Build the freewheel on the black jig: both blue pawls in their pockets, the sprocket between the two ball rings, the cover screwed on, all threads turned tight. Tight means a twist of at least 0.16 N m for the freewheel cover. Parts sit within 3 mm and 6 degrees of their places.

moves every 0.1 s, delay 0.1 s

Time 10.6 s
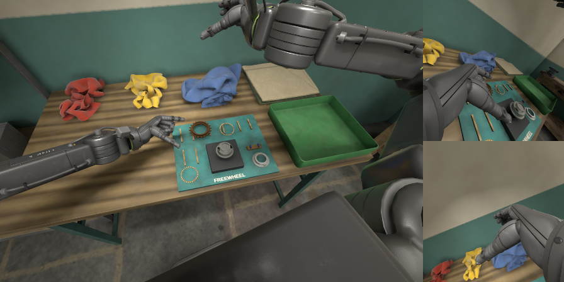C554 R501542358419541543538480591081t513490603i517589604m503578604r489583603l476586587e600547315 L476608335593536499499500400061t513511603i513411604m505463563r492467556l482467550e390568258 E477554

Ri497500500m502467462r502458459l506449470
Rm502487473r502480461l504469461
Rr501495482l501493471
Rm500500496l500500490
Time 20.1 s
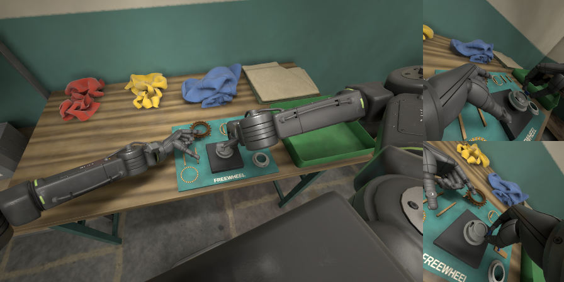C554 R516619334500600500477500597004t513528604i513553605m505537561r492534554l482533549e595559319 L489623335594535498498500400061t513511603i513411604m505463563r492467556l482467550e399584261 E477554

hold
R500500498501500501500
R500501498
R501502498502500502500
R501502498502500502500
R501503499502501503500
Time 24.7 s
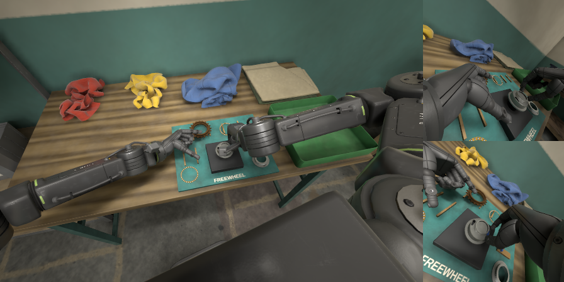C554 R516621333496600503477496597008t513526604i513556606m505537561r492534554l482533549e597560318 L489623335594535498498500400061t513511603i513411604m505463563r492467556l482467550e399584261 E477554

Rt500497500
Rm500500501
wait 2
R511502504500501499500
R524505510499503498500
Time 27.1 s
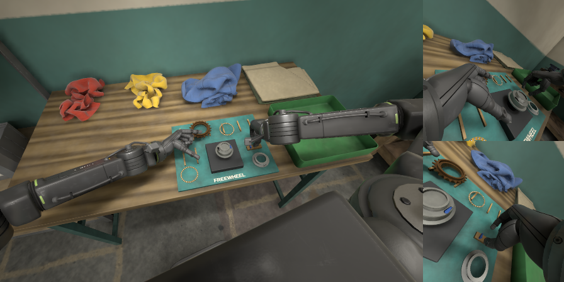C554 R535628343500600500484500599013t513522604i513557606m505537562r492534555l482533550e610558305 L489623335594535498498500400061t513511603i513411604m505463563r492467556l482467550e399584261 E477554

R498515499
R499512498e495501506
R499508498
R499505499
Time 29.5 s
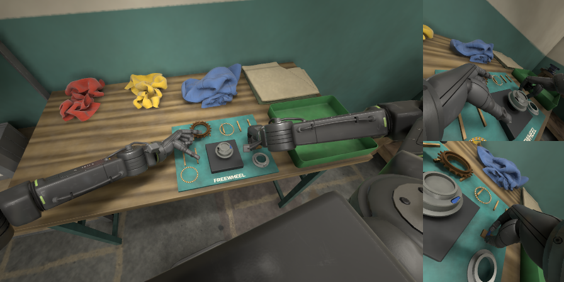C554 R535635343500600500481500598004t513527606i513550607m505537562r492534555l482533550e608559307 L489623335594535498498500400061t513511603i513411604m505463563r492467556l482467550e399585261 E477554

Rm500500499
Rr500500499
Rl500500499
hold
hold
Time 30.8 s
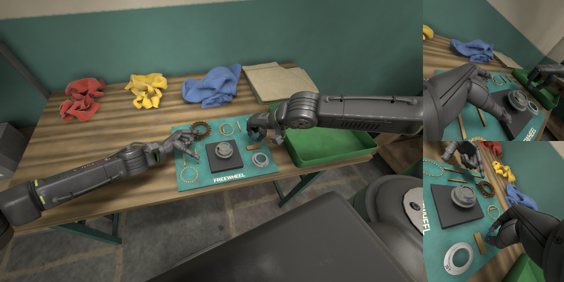C554 R535620342503600498416504555005t513526605i513550606m505537561r492534554l482533549e615555296 L489623335594535498498500400061t513511603i513411604m505463563r492467556l482467550e399585261 E477554

R478483494501433504500
R472489491500433503500
R468494489500432503500e465501549
R467496488499432502500e457501553
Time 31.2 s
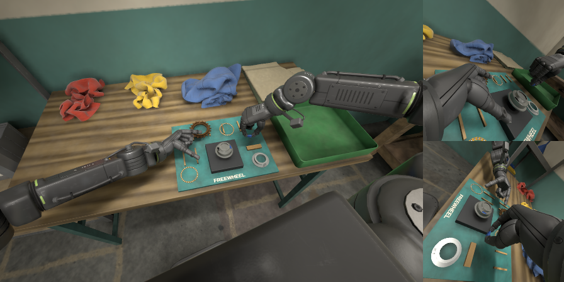C554 R529617341502600500400502495005t513526605i513550606m505537561r492534554l482533549e612555302 L489623335594535498498500400061t513511603i513411604m505463563r492467556l482467550e399585261 E477554

R467497487499432502500e451499553
R468498487499432501500
R468498487500432501500e438496549
R468499487500432501500e429483546 Le501500501
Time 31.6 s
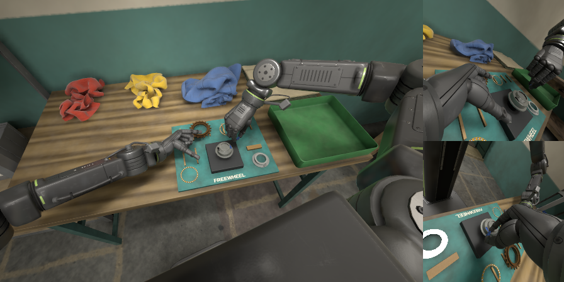C554 R519616337500600500430500428005t513526605i513550606m505537561r492534554l482533549e597555318 L489623335594535498498500400061t513511603i513411604m505463563r492467556l482467550e399584261 E477554

R468499487500433500500e423471541
R470500488500436500500e418458533
R477503490500449499500e429463522
R484506494500464499500e446476513
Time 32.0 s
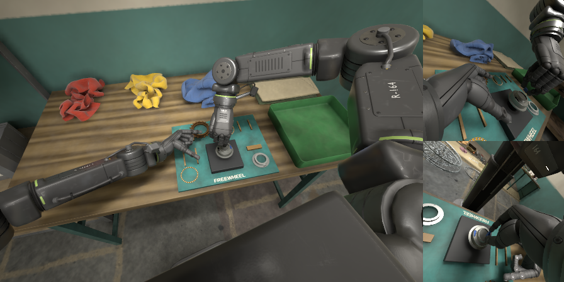C554 R508617332500600500502500400005t513526605i513550606m505537561r492534554l482533549e569544333 L489623335594535498498500400061t513511603i513411604m505463563r492467556l482467550e400585261 E477554

R491507496501479500500e465489507
R496506497501488500500e479496504
R498504498500493500500e489499502
R499502498500496500500e494500501
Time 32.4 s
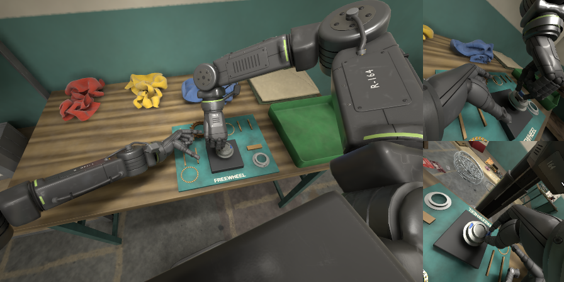C554 R506618332500600500520500402005t513526605i513550606m505537561r492534554l482533549e561541334 L489623335594535498498500400061t513511603i513411604m505463563r492467556l482467550e399584261 E477554

R499501499
hold
hold
R500500499
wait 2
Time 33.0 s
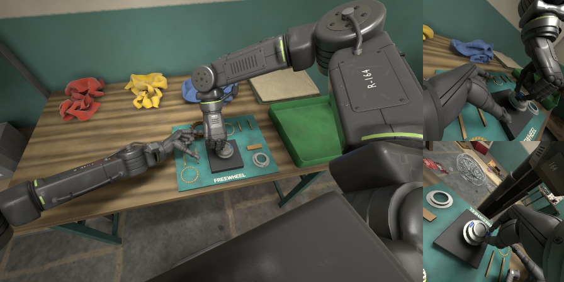C554 R506619331500600500523500403005t513526605i513550606m505537561r492534554l482533549e559541334 L489623335594535498498500400061t513511603i513411604m505463563r492467556l482467550e399584261 E477554

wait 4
R500501498499499500500
R500502498498499500500e494500501
R500503498497498500500e491498501
R500503499e490496501
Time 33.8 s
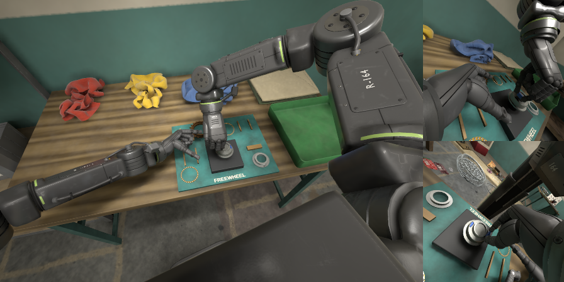C554 R506620331500600499524499403005t513526605i513550606m505537561r492534554l482533549e559541334 L489623335594535498498500400061t513511603i513411604m505463563r492467556l482467550e399584261 E477554

R499504499498499499500
R500504499
R500504498
hold
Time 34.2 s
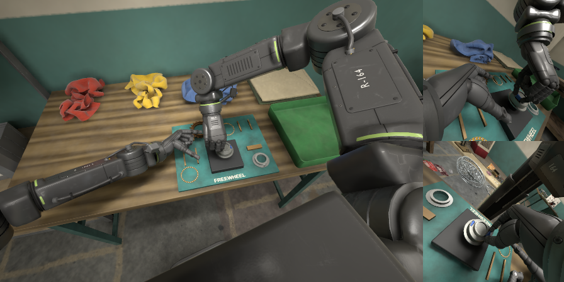C554 R506621331501600496525496403005t513526605i513550606m505537561r492534554l482533549e556541335 L489623335594535498498500400061t513511603i513411604m505463563r492467556l482467550e400585261 E477554

R500502499
R500501499
hold
hold
hold
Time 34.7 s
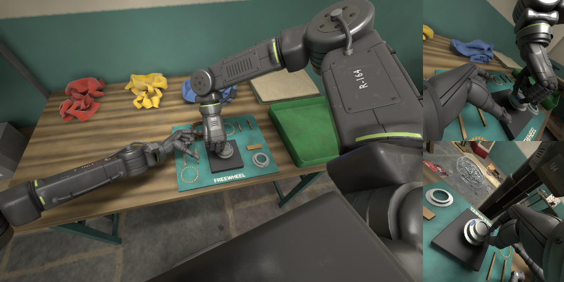C554 R506622331501600496525496403005t513526605i513549606m505537561r492534554l482533549e556541335 L489623335594535498498500400061t513511603i513411604m505463563r492467556l482467550e400585261 E477554

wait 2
Rt500501500i500499500
Rt500501500i500501500
Rt500499500
Rt500498500i500502500
Rt500497500i499503500
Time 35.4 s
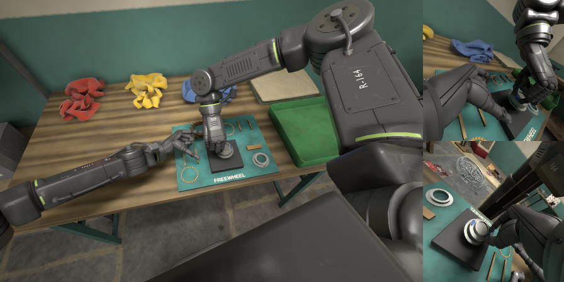C554 R506622331501600496525496403006t512525605i513550606m505537561r492534554l482533549e556541335 L489623335594535498498500400061t513511603i513411604m505463563r492467556l482467550e400585261 E477554

Rt500497500i499504500
Rt500497500i499509500r500500501l500500501
Rt500499500i499509500m500500501
Ri500506500
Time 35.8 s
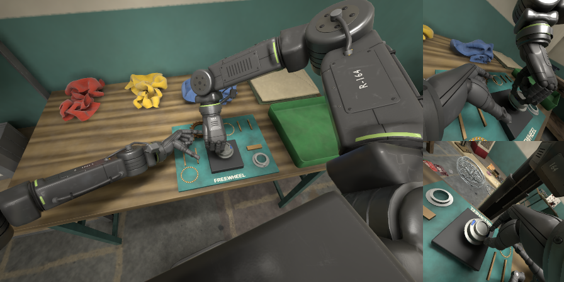C554 R506622331501600496525496403011t512522605i513553605m505537561r492534554l482533549e556541335 L489623335594535498498500400061t513511603i513411604m505463563r492467556l482467550e400585261 E477554

Ri500501500
Ri500498500
R500499499
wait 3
R500499499
hold
hold
R503493508500507501500t500495500i500505500 L487495496501498504500
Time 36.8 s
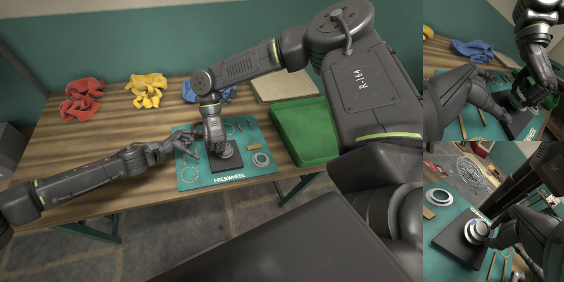C554 R506622331501600496525496403013t512522605i513557605m505537562r492534555l482533550e556541335 L489623335594535498498500400061t513511603i513411604m505463563r492467556l482467550e400585261 E477554

R507488518501516502500t500489500i500511500 L472489493500495508500
R512488535502530504500t500485500i500515500 L455482489500492513500
R517492549502542505500t500483500i500517500e535505493 L444477486500490515500
R520496559503551506500 L440475484500490514500
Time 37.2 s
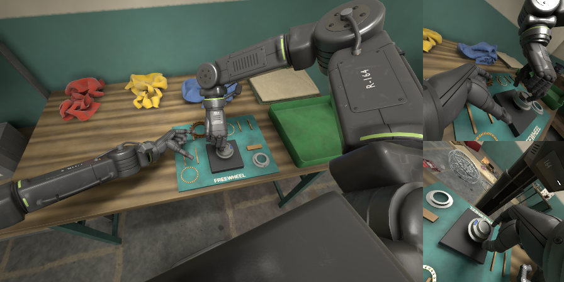C554 R507619336499600497511497401027t512512605i512567606m505537562r492534555l482533550e561541334 L482621333591541502503500400061t513511603i513411604m505463563r492467556l482467550e394579258 E477554

R522501562503554506500e538516490 L439475483500492511500
R520511556504553505500e537528490 L441477482500495507500
R517521546504549505500e534533489 L442478481
R512526530503539503500e525529491 L443479480500499502500
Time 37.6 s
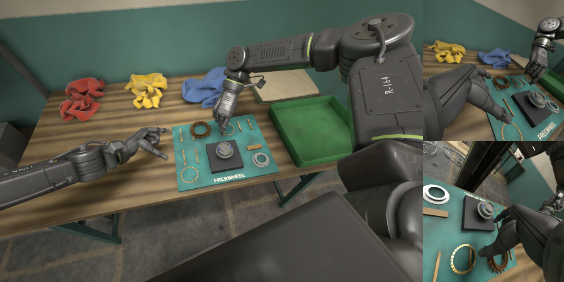C554 R513620357492600503451499413045t512500605i513579605m505537562r492534555l482533550e576549331 L461613328584553511513501401061t513511603i513411604m505463563r492467556l482467550e382561245 E477554

R507525516503527502500 L444479480
R503520505502516501500 L450481482
R500514501502508501500 L459484484
R500508499501504501500 L473490489
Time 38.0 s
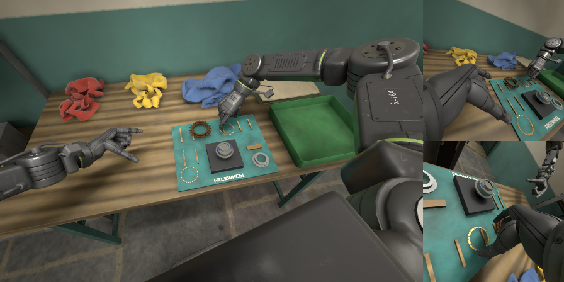C554 R515627363491599508428499430045t512500605i513579605m505537562r492534555l482533550e579553329 L446607322583554512514501401061t513511603i513411604m505463563r492467556l482467550e378552236 E477554

R500505499 L485494494
hold
R500501499500501500500
hold
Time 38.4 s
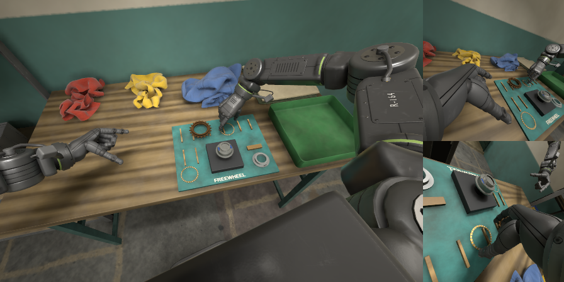C554 R515629363491599508426499433045t512500605i513579605m505537562r492534555l482533550e580554329 L439605320583554512514501401061t513511603i513411604m505463563r492467556l482467550e377548232 E477554

hold
hold
R500508499501500500500
R500515499501501501500
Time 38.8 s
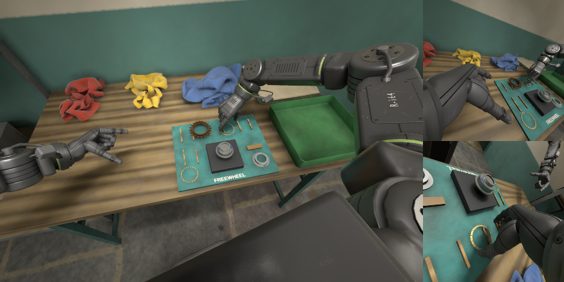C554 R515630363491599508425499434045t512500605i513579605m505537562r492534555l482533550e580554329 L439605320583554512513501401061t513511603i513411604m505463563r492467556l482467550e377548231 E477554

R499519500
R499517500
R499512500
R499508500
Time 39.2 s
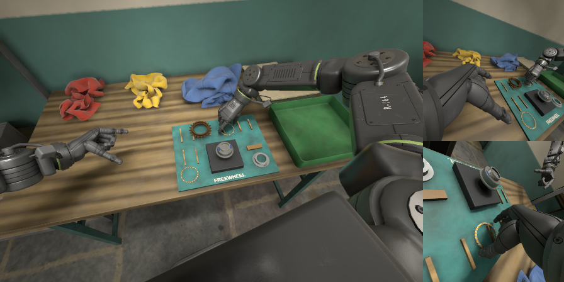C554 R514636363490599509425499434045t512500605i513579605m505537562r492534555l482533550e579558329 L439605320583554512513501401061t513511603i513411604m505463563r492467556l482467550e377548231 E477554

R500505499
hold
R500501499
hold
hold
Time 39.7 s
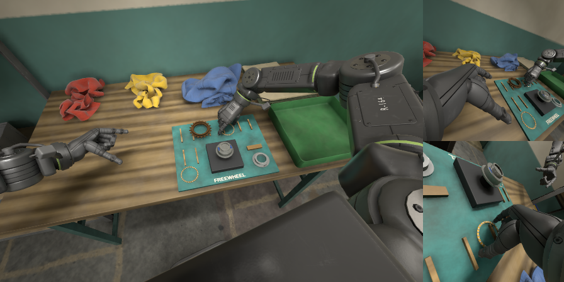C554 R514637364490599509425499434045t512500605i513579605m505537562r492534555l482533550e579559330 L439605320583554512513501401061t513511603i513411604m505463563r492467556l482467550e377548232 E477554

hold
Rt501500499
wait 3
Rt500505500i500498500
Rt500507501i500496500
Rt500508501i500496500
Ri500496500
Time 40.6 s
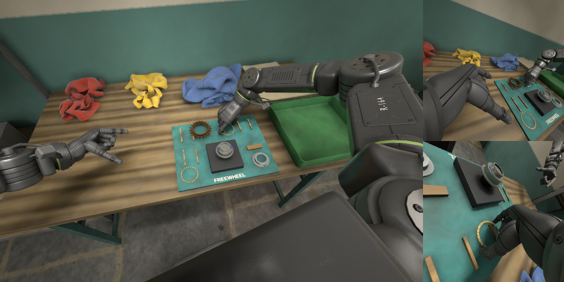C554 R514637364490599509425499434042t512502604i513576605m505537562r492534555l482533550e578559330 L439605320583554512513501401061t513511603i513411604m505463563r492467556l482467550e377548232 E477554

Ri500496500
Ri500496500
Ri500496500
Rt501501500i500498500
Ri500499500m500500499r500500499
Rt500502500m500500498l500501499
hold
Rr500500499
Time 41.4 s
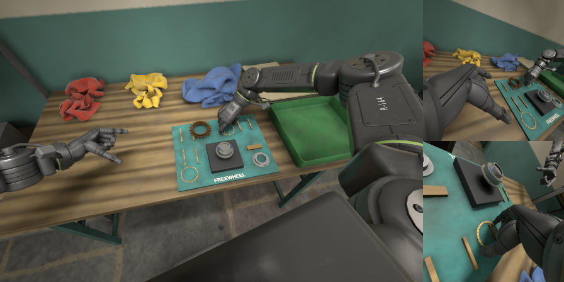C554 R514637364490599510425499434038t512504604i513572605m505537560r492534554l482533549e578559330 L439605320583554512513501401061t513511603i513411604m505463563r492467556l482467550e377548232 E477554

hold
Ri500498500
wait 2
R500499499
R500496499
R500485499t500503500
R500471498499500499500e503484500
R499456492498500498500e508476498
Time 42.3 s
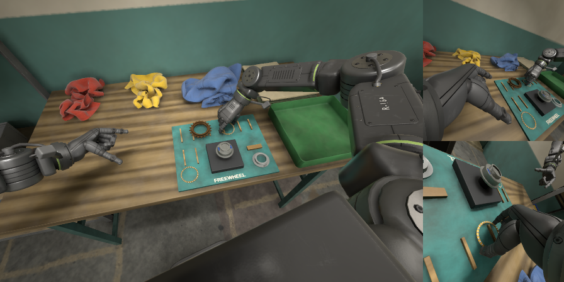C554 R514635364490599509425499434038t512504604i512572605m505537560r492534554l482533549e579558329 L439605320583554512513501401061t513511603i513411604m505463563r492467556l482467550e377548231 E477554

R498448483496500497500e511472495
R495456465495500496500e515475492
R493471449495500496500e517479490
R491485437495500496500
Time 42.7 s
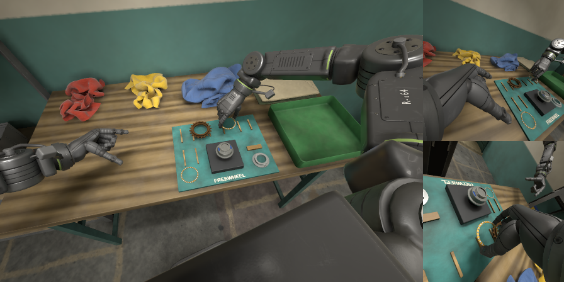C554 R513621357494600506425499434038t512504604i512572605m505537560r492534554l482533549e583550328 L439605320583554512513501401061t513511603i513411604m505463563r492467556l482467550e377548232 E477554

R491494435495500496500
R492498445496499497500
R494500459497499498500
R497501473
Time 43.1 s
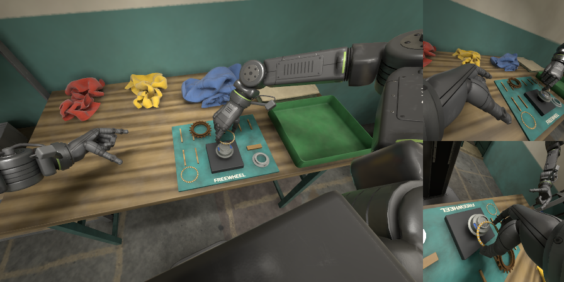C554 R511619337498600502425500434038t512504604i512572605m505537560r492534554l482533549e589546325 L439605320583554512513501401061t513511603i513411604m505463563r492467556l482467550e377548232 E477554

R498501483498500499500
R499501489
hold
R500500496
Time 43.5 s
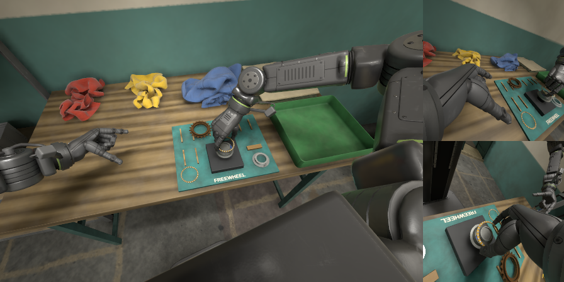C554 R511619333499600500425500434038t512504604i512572605m505537560r492534554l482533549e589546324 L439605320583554512513501401061t513511603i513411604m505463563r492467556l482467550e377548232 E477554

hold
hold
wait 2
R500502499499500501500
R500506498498500502500
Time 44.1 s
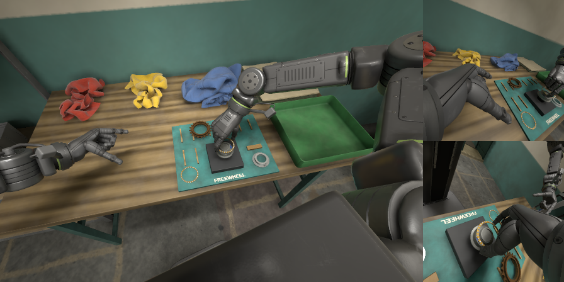C554 R511619333499600500425499434038t512504604i512572605m505537560r492534554l482533549e589546324 L439605320583554512513501401061t513511603i513411604m505463563r492467556l482467550e377548232 E477554

R500509498
R500510499498500501500
R500511499499500500500
R501511499
